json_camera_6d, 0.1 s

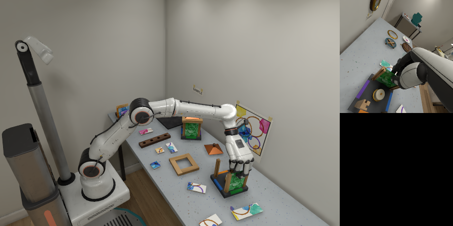R 338 290 1009, -1 89 46, 34 44 -83, 0, tips 22 57 176, 34 76 178, 9 76 178, -15 61 79, -31 60 72. Base. Camera 903, 2 -86 -51
{"arm": {"position": [0.338, 0.290, 1.009], "rotation": [0.941, -0.146, 0.306, 0.338, 0.438, -0.833], "gripper": 0.000, "thumb": [0.022, 0.057, 0.176], "index": [0.034, 0.076, 0.178], "middle": [0.009, 0.076, 0.178], "ring": [-0.015, 0.061, 0.079], "little": [-0.031, 0.060, 0.072]}, "base": [0.000, 0.000, 0.000]}

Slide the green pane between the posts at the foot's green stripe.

{"arm": {"position": [0.339, 0.291, 1.009], "rotation": [0.938, -0.147, 0.312, 0.345, 0.437, -0.831], "gripper": 0.001, "thumb": [0.022, 0.055, 0.176], "index": [0.034, 0.078, 0.178], "middle": [0.008, 0.078, 0.178], "ring": [-0.015, 0.062, 0.079], "little": [-0.031, 0.060, 0.072]}, "base": [0.000, 0.000, 0.000]}
